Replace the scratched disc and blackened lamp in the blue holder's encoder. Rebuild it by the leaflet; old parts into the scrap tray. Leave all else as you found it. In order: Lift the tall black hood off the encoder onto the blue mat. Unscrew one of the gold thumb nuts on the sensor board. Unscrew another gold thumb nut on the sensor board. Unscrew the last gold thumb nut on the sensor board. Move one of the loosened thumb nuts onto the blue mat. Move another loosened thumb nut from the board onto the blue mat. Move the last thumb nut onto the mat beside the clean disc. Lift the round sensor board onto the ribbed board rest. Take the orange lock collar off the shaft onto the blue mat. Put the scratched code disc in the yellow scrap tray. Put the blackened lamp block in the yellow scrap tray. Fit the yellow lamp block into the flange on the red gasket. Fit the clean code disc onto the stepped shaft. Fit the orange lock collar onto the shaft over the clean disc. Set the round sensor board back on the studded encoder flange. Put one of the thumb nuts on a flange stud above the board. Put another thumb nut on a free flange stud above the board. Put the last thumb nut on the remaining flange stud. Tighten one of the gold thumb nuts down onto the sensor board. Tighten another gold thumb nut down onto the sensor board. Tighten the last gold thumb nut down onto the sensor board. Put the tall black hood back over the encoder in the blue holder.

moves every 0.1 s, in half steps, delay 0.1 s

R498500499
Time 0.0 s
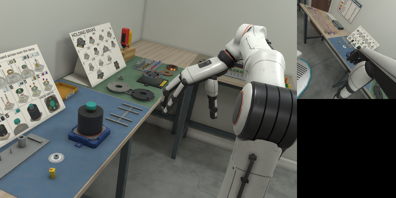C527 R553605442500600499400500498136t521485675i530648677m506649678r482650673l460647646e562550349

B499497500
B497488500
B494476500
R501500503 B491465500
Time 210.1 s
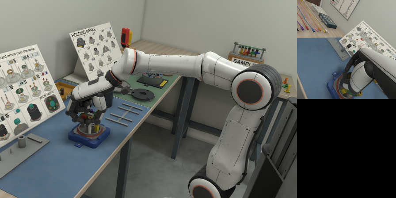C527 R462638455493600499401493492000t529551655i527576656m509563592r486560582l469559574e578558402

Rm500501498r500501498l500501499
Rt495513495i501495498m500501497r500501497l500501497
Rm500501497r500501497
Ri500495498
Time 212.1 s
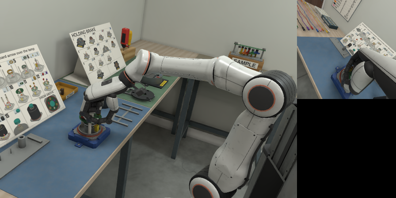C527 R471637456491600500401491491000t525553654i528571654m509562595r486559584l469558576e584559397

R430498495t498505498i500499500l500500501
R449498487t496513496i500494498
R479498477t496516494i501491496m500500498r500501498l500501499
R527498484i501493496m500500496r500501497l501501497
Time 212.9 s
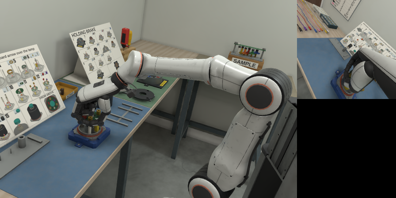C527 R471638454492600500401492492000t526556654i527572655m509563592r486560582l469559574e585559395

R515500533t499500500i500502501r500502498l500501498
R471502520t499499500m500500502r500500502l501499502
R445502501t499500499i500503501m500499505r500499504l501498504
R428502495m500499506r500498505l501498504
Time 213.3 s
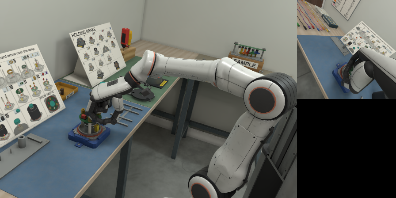C527 R478638458492600499401491491000t526552655i528567653m509564589r486561579l469559572e585559394

R416506495t499505498i499511503m500499505l501499503
R420512500r500499502
R429502494t499505499i500500501m500500502r500500502l500500502
R449500483t496512496i500495498r500500501l500500501
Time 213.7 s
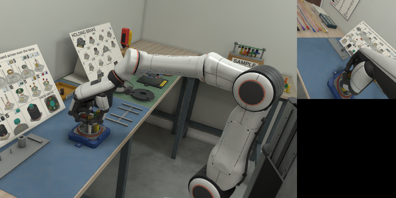C527 R464638456493600499401493491000t529548655i528575655m509562595r486559584l469557576e579558401

R478498467t496516494i501491496m500500498r500501498l500501499
R495496471t497515494m500500496r500501496l501501497
R500498486t500510496m500500496l501501497
Ri501493497m500501496r499501497l500501497
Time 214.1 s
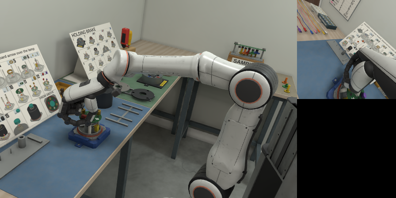C527 R457638451493600500401493492000t526556653i528572655m509562594r486560583l469558576e578558402

R500500500t500508496i501494497m500501497r499501497l500501497
R500498500t499503498i500499499m500501496r500501497l500501497
R494478506500482500500t499499500i499502501m500501498r500501498
R488454516500458500500m500500502r500500502l501499502
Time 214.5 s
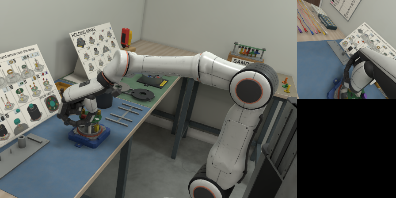C527 R457638450493600499401493492000t525556654i528573655m509564589r486561579l469559572e578558402

R483458524500442500500m500499505r500499504l501498504
R478478529498432499500t500501499i500499499m500499506r500498505l501498505
R478494529498430499500t500505497i501495497m500499504
R478502529498428499500t501509495i502492495m500500501r500501500l500501500
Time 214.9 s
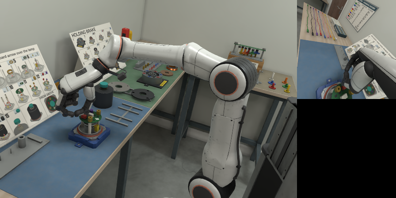C527 R454630455493600498412493453000t525555654i527574656m509563593r486560583l469558575e565559413

R479508527498428499500t500508497i501493497m500501496r500501497l500501497
R480516525498430496500t500502499i500499499m500500496r500501496
R487530518498452496500t500498501i499502501m500501496r500501496l500501497
R496544507498480499500m500500501r499500500l501500500
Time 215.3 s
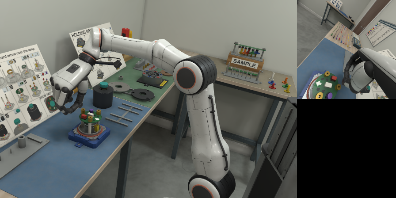C527 R449632461495600495449493414000t525557653i528573655m509563591r486560581l469558574e544567430

R512534496498494499500t500499500m500500503r500499503l501499503
R528512489t500503499i500497499m500499505r500499505l501499504
R530498512t501507497i501493497m500499502r500500502
R528496543t503509496i502492496m500500499r500501498l500501499
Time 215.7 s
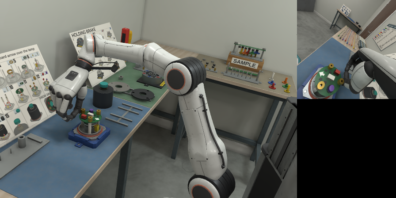C527 R451639461497600493457492410000t523555653i527574656m509563593r486559583l469558576e542569432

R528498562t505503499i501496498m500500496r500501496l500501497
R528498565t503498501i499501500m500500496
R531500564t503496501m500501498
R534500566t502498500i500496498m500500502r499499502l501499502
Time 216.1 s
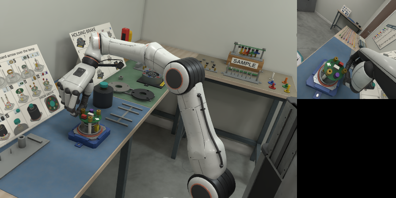C527 R455638471497600492458492410000t522559653i528576657m509563591r486560581l469559574e541571437

R519504552t501504498i502487494m500500504
R496500526t502509496i503486493m500500502r500500501l501500501
R476500478t501508497m500501499r500501498l500501499
R463498427t501508497m500501497l500501498
